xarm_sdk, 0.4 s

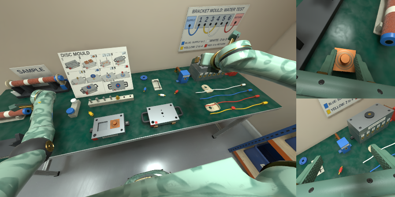R 529 -389 291, 76 -31 -56, -39 -92 -1, 110. L 536 568 31, -13 68 -72, 98 18 -1, 40. Base. Head -12 51. Camera 152 -16 560, 62 -13 -78, -21 -98 0
right.set_servo_cartesian([529.3, -388.9, 291.4, -178.5, -55.6, -24.2])
right.set_gripper_position(850)
left.set_servo_cartesian([536.2, 567.5, 30.9, -179.5, -44.1, 100.0])
left.set_gripper_position(308)
base.move(0.0, 0.0, 0.0)
head.move(-11.9, 50.9)

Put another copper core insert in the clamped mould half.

right.set_servo_cartesian([529.0, -388.9, 291.6, -178.5, -55.6, -24.2])
left.set_servo_cartesian([535.9, 567.2, 31.0, -179.9, -44.0, 100.3])
left.set_gripper_position(0)
